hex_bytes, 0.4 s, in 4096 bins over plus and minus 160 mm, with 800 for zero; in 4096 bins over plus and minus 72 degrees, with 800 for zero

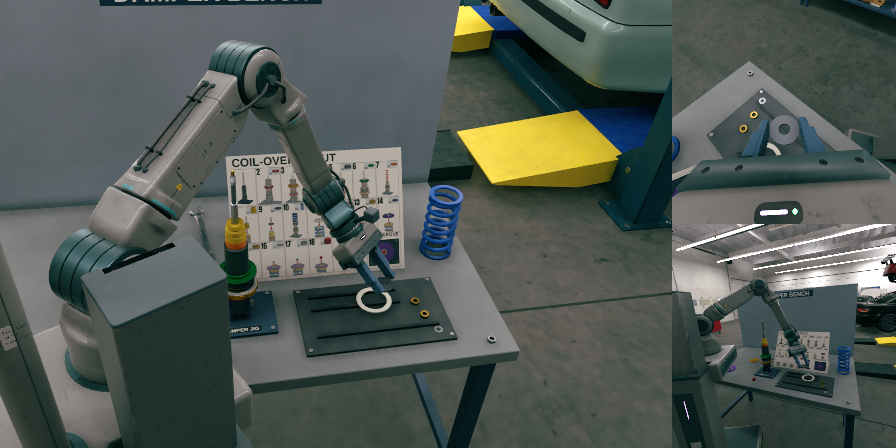R 156 911 978, 61 71 -36, -51 0 -86, 42. Base. Camera 1053, 4 62 79, 100 -6 0

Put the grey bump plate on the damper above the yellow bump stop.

8779623C081F8007E3AAA800800800
